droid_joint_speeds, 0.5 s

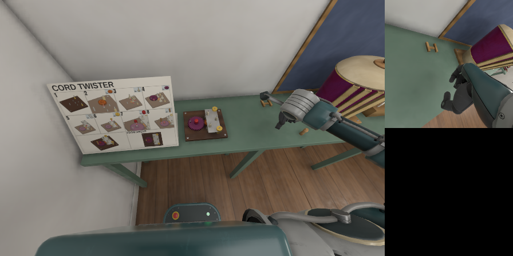R joints 27 79 -40 120 38 -86 82, 445 -403 859, -9 -9 -99, 72 -69 -1, 15, tips 17 26 106, 17 68 108, 6 44 74, -10 40 66, -22 39 59. Torso joints 653. Base. Camera 121 -8 1361, 53 -2 -85, -4 -100 0

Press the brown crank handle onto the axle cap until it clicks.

[-0.13, 0.26, 0.01, -0.43, 0.19, 0.30, -0.02, 0.84, 0.000, 0.000, 0.000, 0.000, 0.000, 0.000, 0.000, 0.000, 0.000, 0.000, 0.000, 0.000, 0.000, 0.000, 0.000, 0.000, 0.000, 0.000, 0.000]
